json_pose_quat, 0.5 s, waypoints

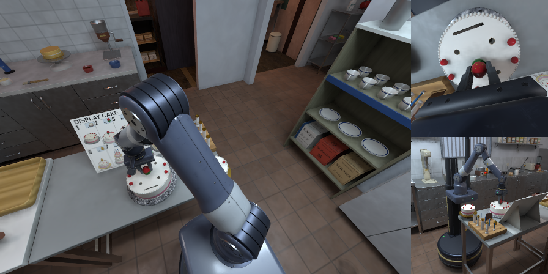R 451 245 124, 0 0 -100, 0 100 0, 32. Base. Camera 13 125 779, 60 -24 -76, -37 -93 0
{"arm": {"position": [0.451, 0.245, 0.124], "rotation": [0.001, 0.000, 1.000, -0.002], "gripper": 0.032}, "base": [0.000, 0.000, 0.000]}

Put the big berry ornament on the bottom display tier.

{"arm": {"position": [0.451, 0.245, 0.112], "rotation": [0.000, 0.000, 1.000, 0.000], "gripper": 0.001}, "base": [0.000, 0.001, -0.001]}
